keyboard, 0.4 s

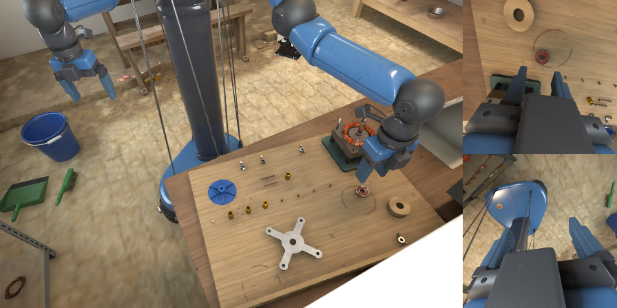R -415 454 586, 0 100 0, -100 0 -3, 94. L 303 544 352, 0 100 0, -96 0 -29, 43. Base. Camera 635, -5 79 62, 100 6 0

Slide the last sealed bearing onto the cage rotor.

L> a1 f6 s8
